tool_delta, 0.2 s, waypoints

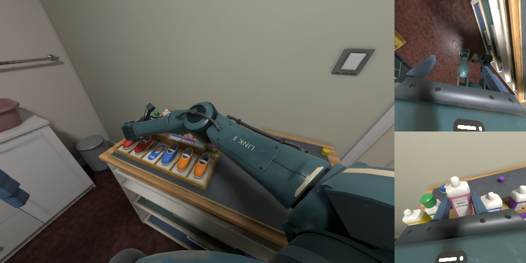R -150 335 576, 43 25 87, 90 0 -44, 45. L -342 210 83, 0 100 0, 90 0 43, 110. Base. Camera 462, 0 59 81, 100 0 0

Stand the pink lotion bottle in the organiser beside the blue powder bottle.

R495501501501501500493 L500500500 B500500500
